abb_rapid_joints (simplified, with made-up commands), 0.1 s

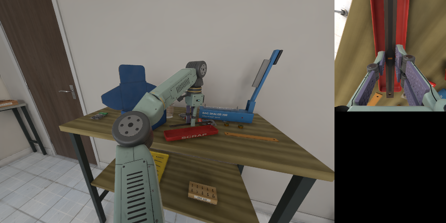R joints -34 121 76 63 67 115 -150, 772 -26 1144, 0 0 -100, 92 39 0, 18. Torso joints 616. Base. Camera 248 15 1386, 93 15 -35, 16 -99 0
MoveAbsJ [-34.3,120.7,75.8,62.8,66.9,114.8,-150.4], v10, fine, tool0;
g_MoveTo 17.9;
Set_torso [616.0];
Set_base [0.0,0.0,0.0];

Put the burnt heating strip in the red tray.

MoveAbsJ [-35.7,119.4,75.9,66.0,67.0,113.1,-151.5], v150, fine, tool0;
g_MoveTo 12.1;
Set_base [0.1,-0.2,0.0];
